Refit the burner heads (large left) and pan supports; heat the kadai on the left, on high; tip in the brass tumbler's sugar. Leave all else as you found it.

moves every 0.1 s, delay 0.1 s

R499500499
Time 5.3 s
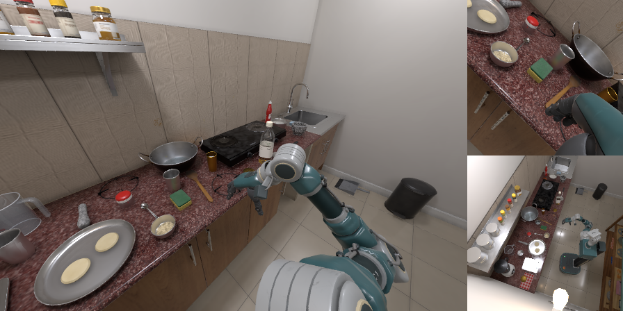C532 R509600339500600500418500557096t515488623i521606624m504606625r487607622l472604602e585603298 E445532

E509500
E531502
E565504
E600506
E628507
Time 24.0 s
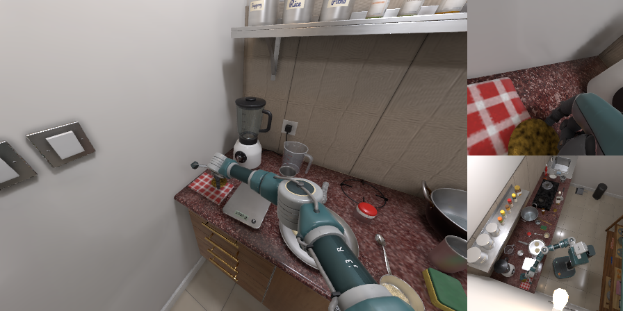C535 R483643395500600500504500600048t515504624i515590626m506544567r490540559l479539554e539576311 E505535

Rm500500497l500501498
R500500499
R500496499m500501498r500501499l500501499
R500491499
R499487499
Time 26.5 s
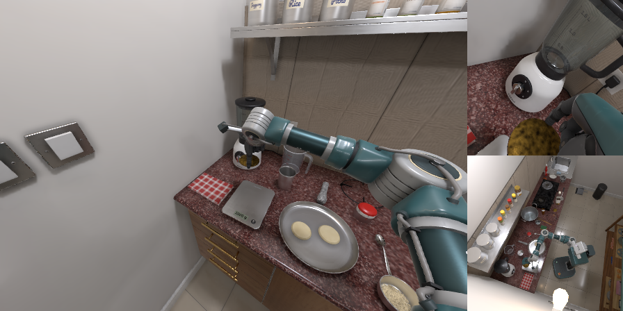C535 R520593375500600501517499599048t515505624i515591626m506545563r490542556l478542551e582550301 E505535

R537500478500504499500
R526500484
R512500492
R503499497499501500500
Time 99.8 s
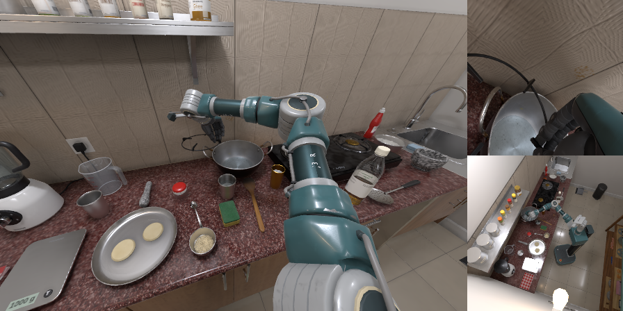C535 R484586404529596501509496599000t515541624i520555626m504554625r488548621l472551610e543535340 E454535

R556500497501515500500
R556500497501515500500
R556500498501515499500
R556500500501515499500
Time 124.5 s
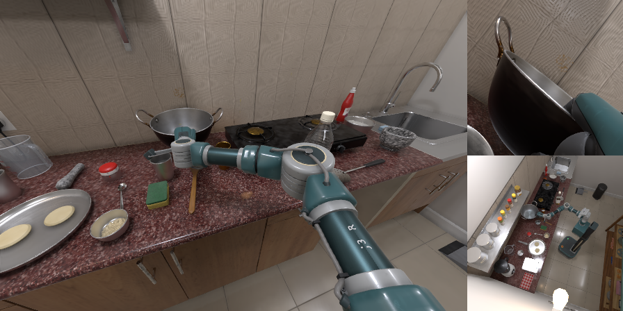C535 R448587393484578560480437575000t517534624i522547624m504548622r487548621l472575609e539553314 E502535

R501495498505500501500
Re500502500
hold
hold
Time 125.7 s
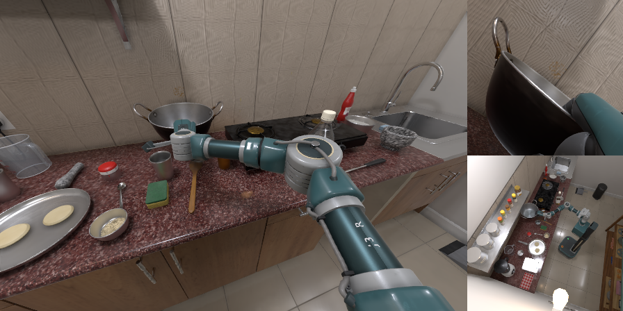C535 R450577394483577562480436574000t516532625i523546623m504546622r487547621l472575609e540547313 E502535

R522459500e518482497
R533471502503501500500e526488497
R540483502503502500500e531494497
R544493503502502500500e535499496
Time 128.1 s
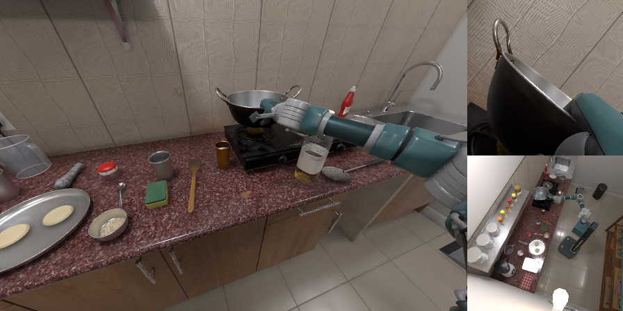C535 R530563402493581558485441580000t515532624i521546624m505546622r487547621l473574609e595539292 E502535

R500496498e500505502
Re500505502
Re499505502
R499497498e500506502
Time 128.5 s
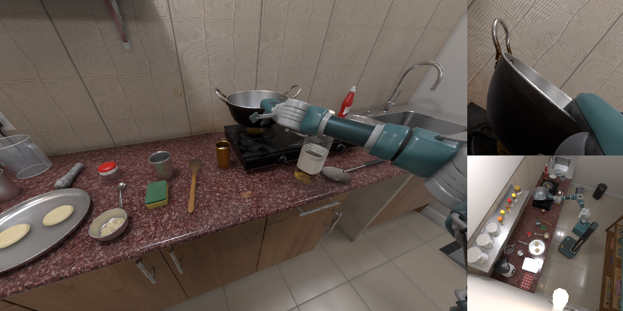C535 R530564402493581558485441580000t515532625i520546624m505546622r487547621l472574609e595539292 E502535

R499503498504500501500e501512503
R500511497505500502500e503516502
R501514497505500503500e504519502
R501512497e503517502
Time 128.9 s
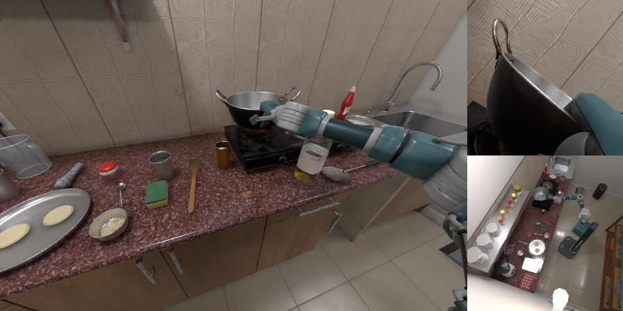C535 R530566402492581559486441579000t515532625i520546624m505546622r487547621l472574609e595541292 E502535

R499508498e501512502
R498506498503500500500e499509503
R498504499502500500500e498509504
R499504500497500500500t501528489i500494497r501498499e498505503
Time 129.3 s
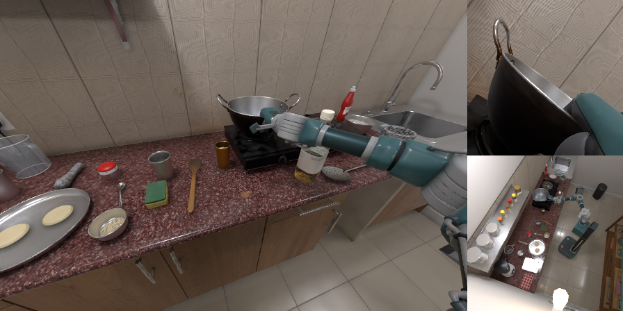C535 R530572401491580559487440579000t515532625i520546624m505546622r487547621l472574609e596544292 E502535

Rt500510497i500498499m500499499r500499500
Rt500499500i500501500m500501500r500500499l500501500
Rt500498500i500501500m500501500r500501499l500502500
Rt500499500i500502500m500502500r500502500l500503500
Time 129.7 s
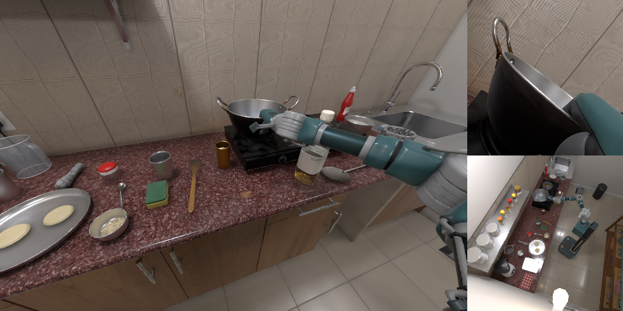C535 R530573402491583555487444582001t515531625i521547624m505547622r487548621l472575609e595545293 E502535

Rt500499499i500503500m500503500r500503500l500503500
R499502499t500496499i500508500m500508501r500507500l500505500
Rt500492499i500515501m500513502r500513500l500508500
Rt500489500i500516501m500518502r500516501l500513499
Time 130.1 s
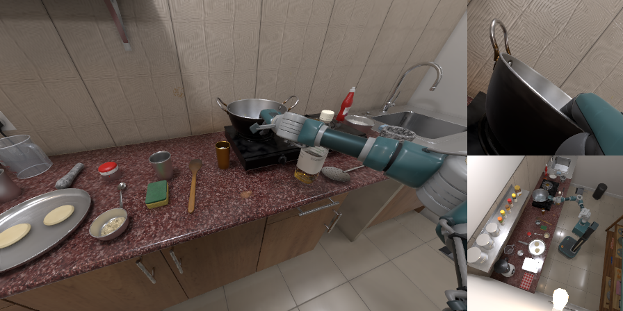C535 R531573402491582557487443581007t515528624i521551624m505551622r487552621l472579609e595545293 E502535

Rt500493500i500517501m499515502r500518501
Rt500498501i500511501m499511502r500511500l501503499
Rm499506501r500506500l501500500
Rt500501500r500502500l500499500
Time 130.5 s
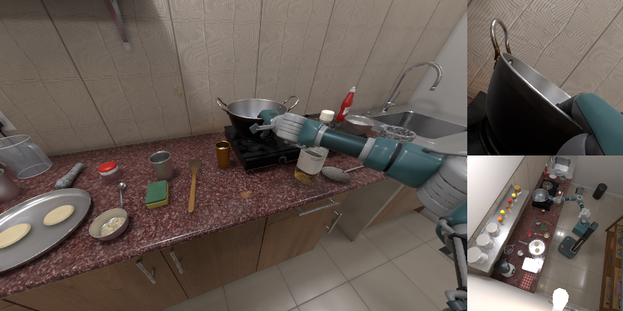C535 R531574402491582557487443581037t515519624i521571625m504570625r487572622l472591608e596546293 E502535

Rl500498501
Rl500498501
hold
Rl500501500
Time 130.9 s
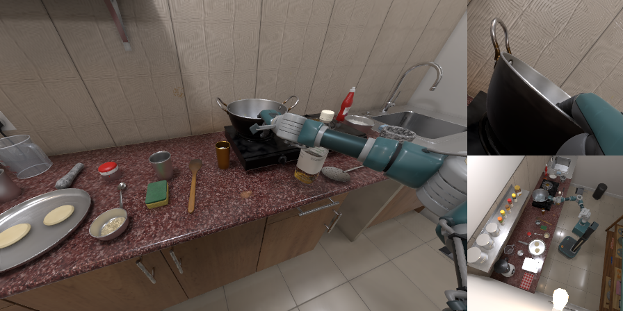C535 R531574402491582557487443581038t515520624i521573626m504573625r487573621l473590609e596545293 E502535

hold
hold
R499489495
R500477491
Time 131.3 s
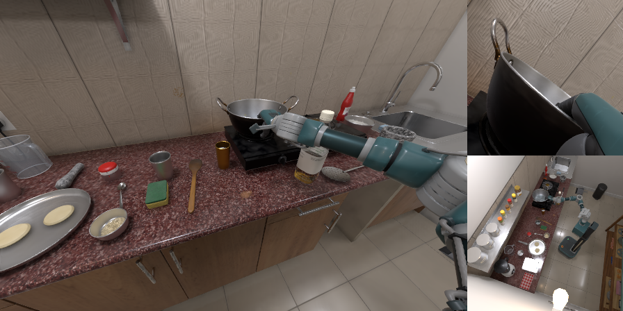C535 R531574402491582556487443581038t515520624i521573626m504573625r487574621l473590609e596545293 E502535

R501467488
R501465486l499500500
R501463485l500499500
R501463483l499500500
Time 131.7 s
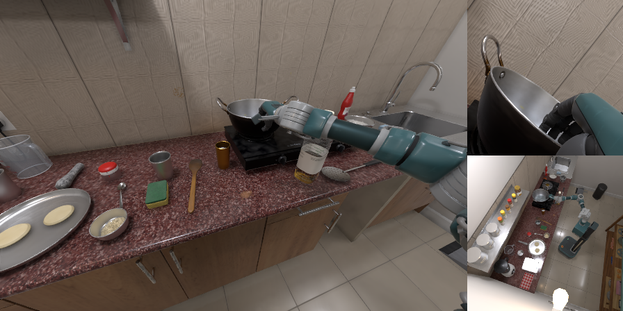C535 R531561398491582557487443581038t515520624i521573626m504573625r487574621l473589609e598538290 E502535

R501463481l500496500
R502465480l500497499
R501471482l500497500
R501479487
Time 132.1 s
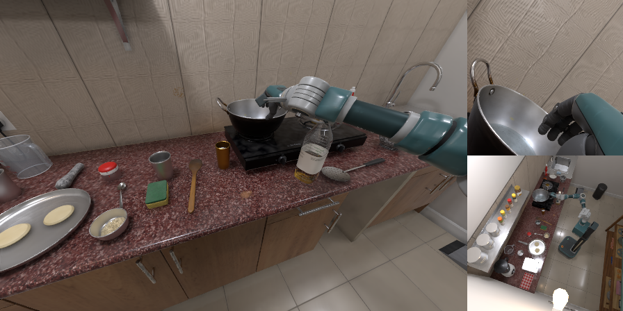C535 R532549392491582557487443581038t515520624i521573626m504573625r487574621l473583611e599534286 E502535

R499489493l499498499
R499495497
Rl499498500
Rl500495500
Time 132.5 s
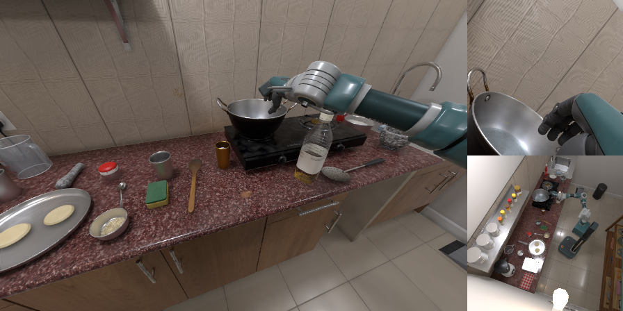C535 R533543389491582556487443581038t515520624i521573626m504573625r487574621l472580609e600531284 E502535

hold
hold
hold
hold
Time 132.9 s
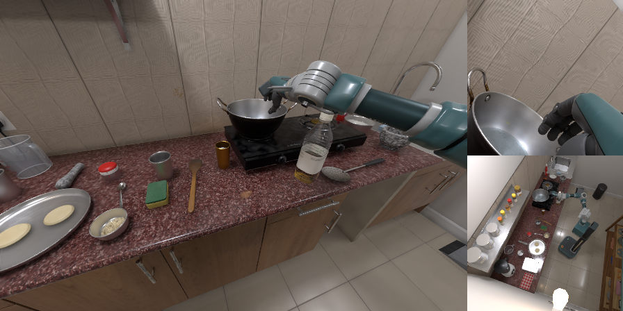C535 R533543388491582556487443581038t515520624i521573626m504573625r487574621l472576609e600531284 E502535

R498499499
hold
hold
Rt500499500i500502500
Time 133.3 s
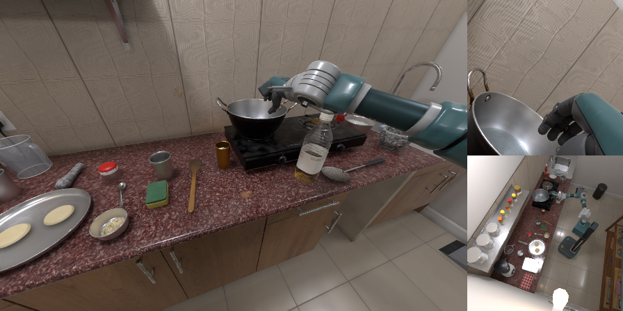C535 R532543388491582556487443581038t515520624i521573626m504573625r487574621l472576609e600531284 E502535

Rt500492502i501510502m500505501r500495498l500499500
Rt500481502i502520502m501516502r501481487l503485496
Rt500475500i502527499m502526501r502470468l506468481
Rt500477497m502526499r502474455l506467463
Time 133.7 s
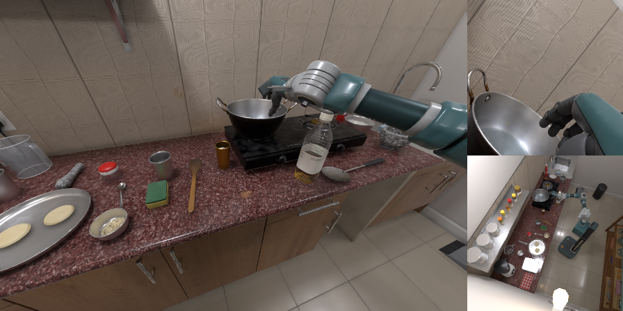C535 R532543388491582556487443581065t515506626i522589628m504584627r488559612l474565607e600531284 E502535

Ri501512497r502487464l504482458
Rr501497482l501495474
hold
Rr500500498l500500498
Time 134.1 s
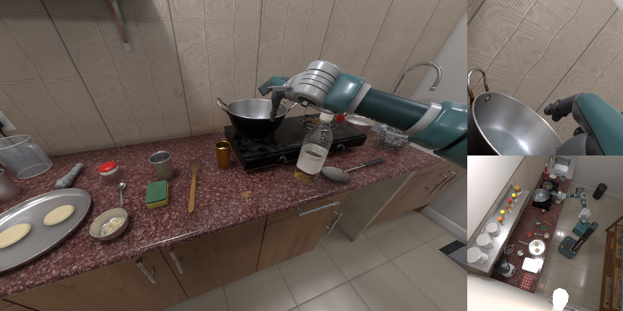C535 R532543388491582556487443581096t515488623i524606624m506606626r490539570l479538563e600531284 E502535

R503496498499502502500t500505501i500494501m500495499r500501496l500501497
R511490496497504506500t500510501i500488501m500490499l500501497
R520483493496507510500t500512501i500488501m500488500
R526478491495510513500t500511500i500493499m500489500
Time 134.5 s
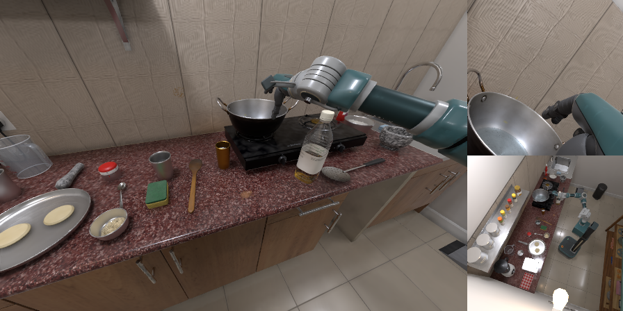C535 R537540387488583554495445583082t515498624i523593626m506596625r490540566l479539560e602531282 E502535

R527477489494511514500t500505500i500499499m500494500e508493486
R528479489493511514500t500503500i500498499m500497500
R528481489493511514500t500504500i500499500m500498500
R529484488493511515500t500510500i500497500m500496500r500500498l500500498
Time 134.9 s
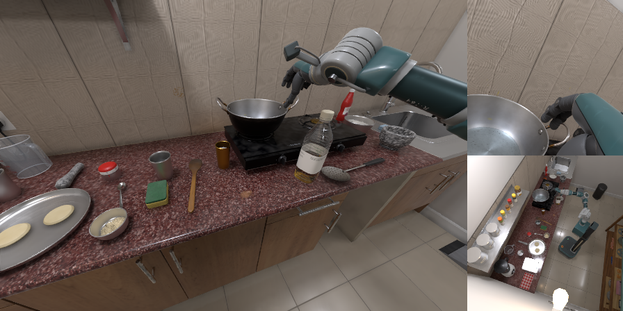C535 R548531383479584550519454587071t515504624i523590625m506590625r490540566l479539560e605528277 E502535

R530487486493511515500t500499500i500499500m501500500r499500500l500500499
R533489484493511515500t500497500m500501500l500500501
R535492481494511514500r500500501l500500501
R537497479494510514500
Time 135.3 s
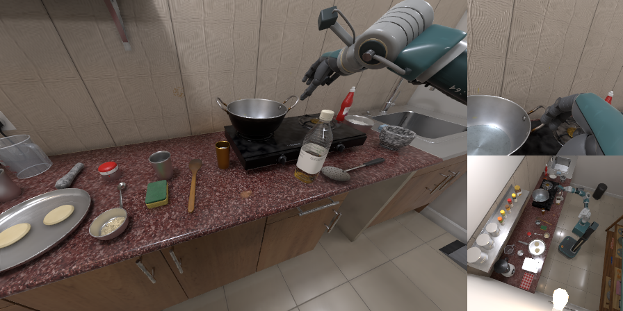C535 R559527378470584546539466586069t515505625i523589625m506589625r490540566l479539560e608529273 E502535

R538501477493510514500
R539505476493511514500
R539507475493511514500
R539508475493510514500e515512474
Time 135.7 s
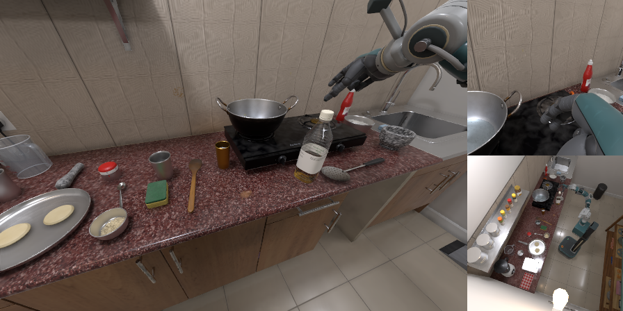C535 R574528369461581544557483581069t515505624i523589625m506589625r490540566l478539560e614533264 E502535

R534507478494509513500
R525505483496507510500
R514503489497504506500
R506501495498502502500
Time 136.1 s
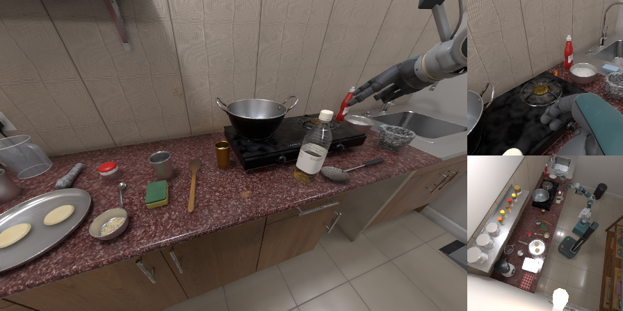C535 R587531361453576544567500574069t515505624i523589625m506589625r490540566l478539560e619538255 E502535

hold
hold
hold
R493507503
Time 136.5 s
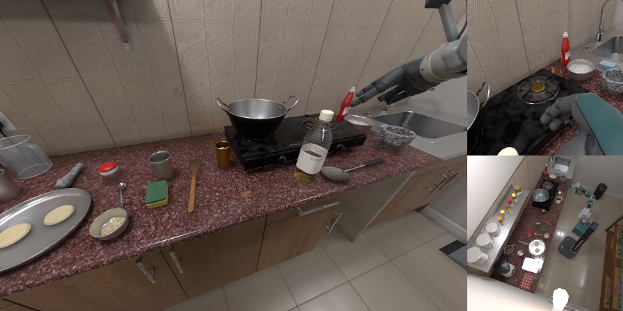C535 R588531361453577543568500573069t515505624i523589625m506589625r490540566l478539560e619538255 E502535

R486514507
R481520511
R481520512
R483519510
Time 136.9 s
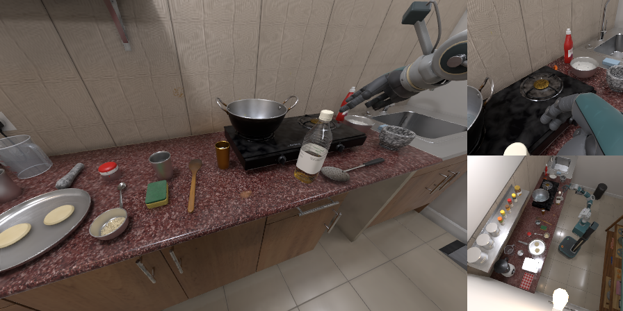C535 R583537364453577544568500573069t515505624i523589625m506589625r490540566l478539560e619539256 E502535

R486516509
R489512507
R490511507
R490509506
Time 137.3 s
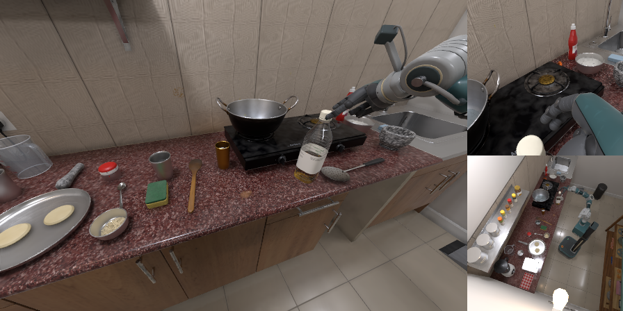C535 R578543368453577544568500573069t515505624i523589625m506589625r490540566l478539560e618540259 E502535

R491508506
R494505503
hold
hold
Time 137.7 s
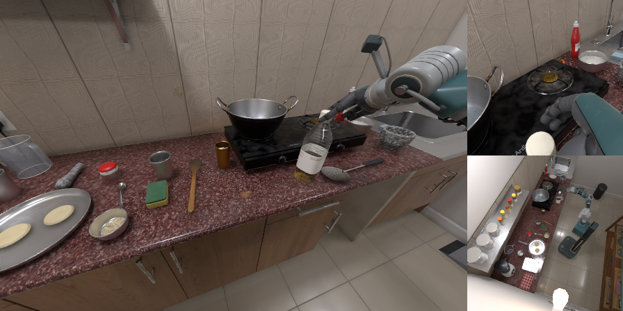C535 R575547370453577544568500573069t515505624i523589625m506589625r490540566l478539560e617540261 E502535

Rt500503500i500497500m500497500
Rt500505500i500494500m500495500
Rm500495500
Rt500504500i500495500m500495500
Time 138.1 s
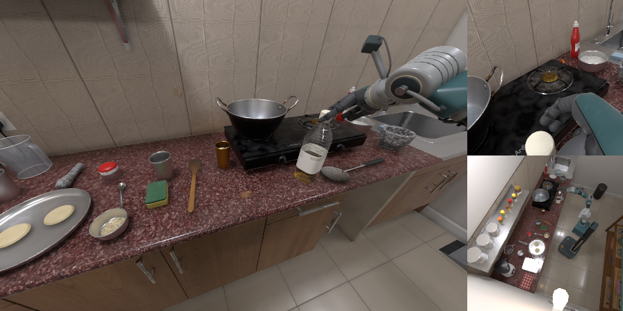C535 R576547370453577544568500573061t515509624i523584625m506585625r490540566l478539560e618540261 E502535

Rt500504500i500495500m500495500
Rt500504500i500495500m500495500
Rt500504500i500495500m500495500
Rt500504500i500495500m500495500
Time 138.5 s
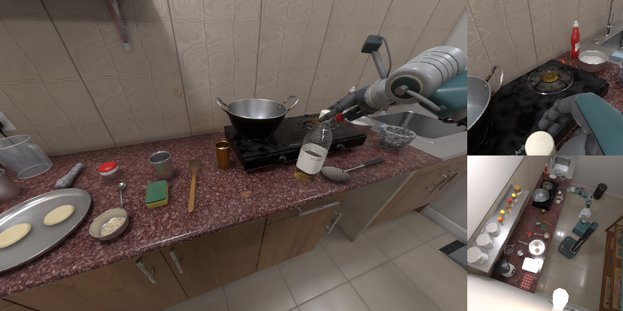C535 R576547370453577544568500573052t515513624i523579625m506579625r490540566l478539560e618540261 E502535

Rt500504500i500495500m500495500
Rt500504500i500495500m500495500
Rt500504500i500495500m500495500
Rt500504500i500495500m500496500
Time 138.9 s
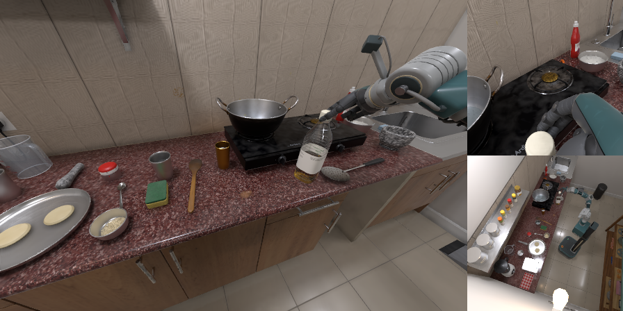C535 R576546370453577544568500573040t515517624i523573625m506573625r490540566l478539560e618540261 E502535

Rt500505500i500495500m500496500
Rt500505500i500495500m500496500
Rt500505500i501500500m500496500
Rt500500499i500501500m500495500
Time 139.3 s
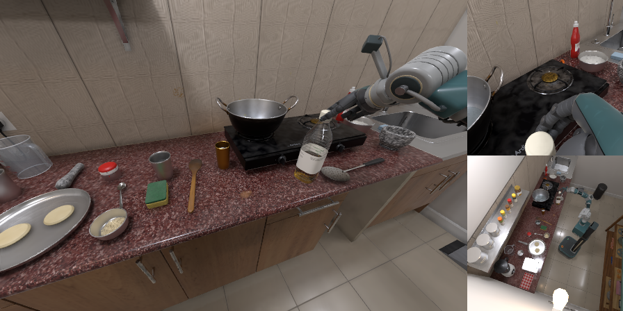C535 R576546370453577544568500573032t515521625i524568626m506568625r490540566l478539560e617540261 E502535

Rt500508498i499495499m500497499r500500499
Rt501521494i499488497m500492496r500500497l501500498
Rt502527492i499486496m500490495
Rm500489496r500500497l501500497
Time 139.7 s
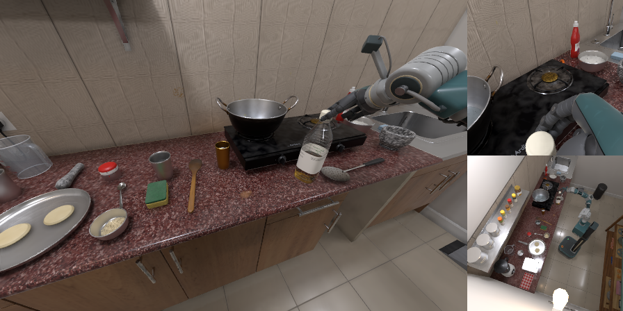C535 R575547370453577544568500573028t515524624i524568625m506567625r490540564l479539558e617540261 E502535

Rt503527492i498486496m500488495r500500497
Rt503528491i497485495m500487495r500500497l501500498
Rt503529491r500500497l500500498
Rt503529490i497484495m499486494r500500497l500500498
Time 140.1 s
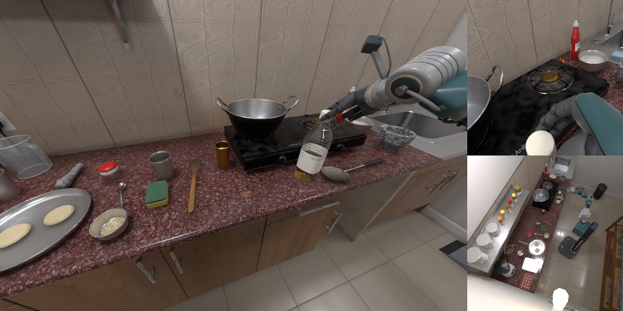C535 R575547370453577544568500573028t515524624i524568625m506567625r490540561l479539556e617540261 E502535

Rt503530490l500500498
Rt504531489i498483495r500501498l500501498
hold
R499498499t504532488m500485494r500501498l500501498
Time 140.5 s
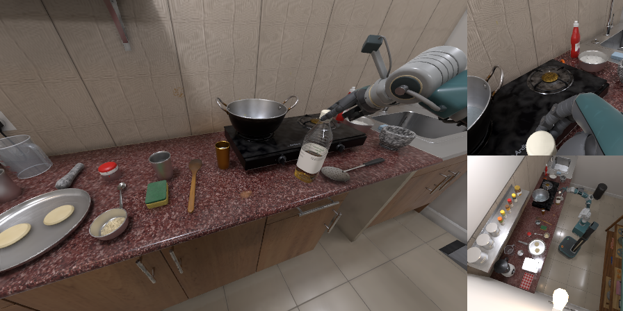C535 R575547370453577544568500573027t515525624i524568625m506567625r490540558l479540553e617540261 E502535

R499495499t504533488i498482494r499501499
R499490499r499501499l500501499
R498482498m500484493r500501499l500501499
R498476497e497490501
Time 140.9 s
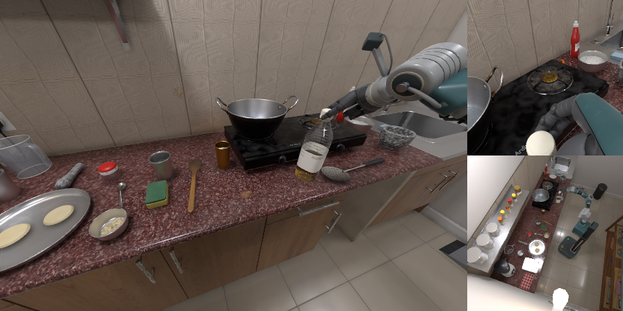C535 R576545370453577543568500573027t514525624i525567625m506567625r490541557l478541551e617540261 E502535

R498475498r500502499
R499477498
R499486498
R499492498
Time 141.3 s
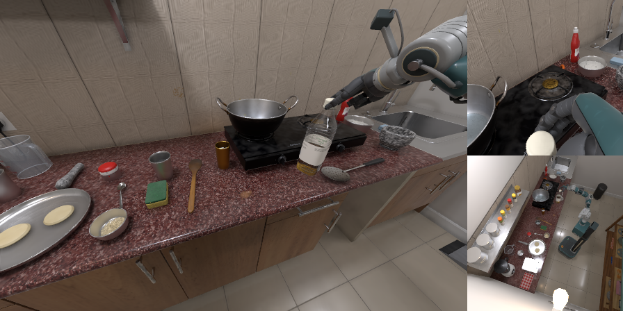C535 R576536370453577543568500573027t514525624i525567625m506567625r490543556l478542551e616536263 E502535

Rt506533487
hold
hold
R488498489
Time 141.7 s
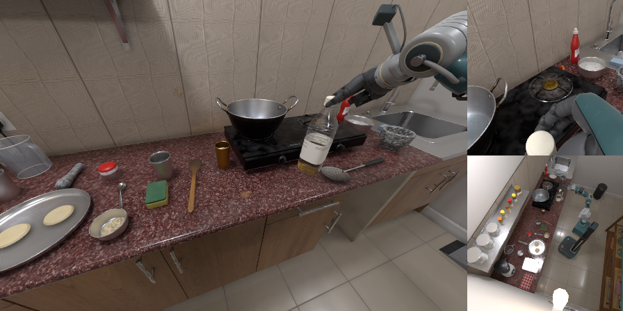C535 R575536370453577544568500573027t515525624i525567625m506567625r490543556l478542551e615535263 E502535

R477497478
R466496470
R462496470
R458497473
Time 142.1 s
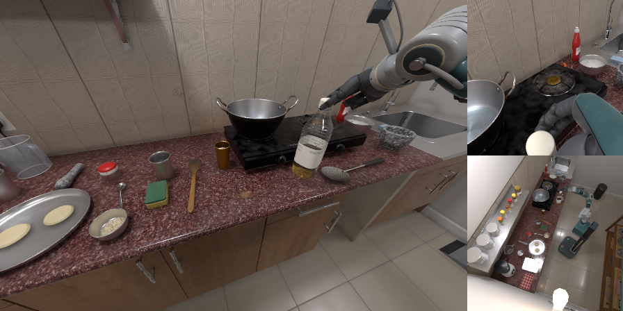C535 R564535361453577544568500573027t515525624i525567625m506567625r490543556l478542551e616534261 E502535

R456498477
R454499480499499500500e491486509
R453499482t506533488i496481494e488484512
R452499483e486483514
